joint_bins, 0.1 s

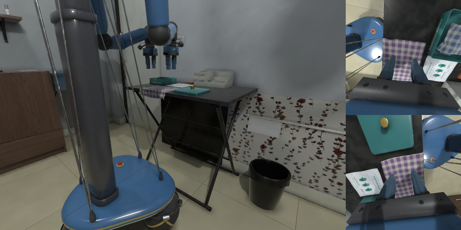R joints -30 6 104 0 -110 -60, 415 -22 885, 0 0 -100, -100 0 0, 42. L joints -9 -2 113 0 -110 -81, 415 160 886, 2 0 -100, 100 -1 2, 42. Torso joints 728. Base. Camera -422 -715 922, 74 60 -31, 63 -78 0

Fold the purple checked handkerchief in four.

128 124 118 128 142 128 113 130 123 118 128 142 126 114 128 128 128 128
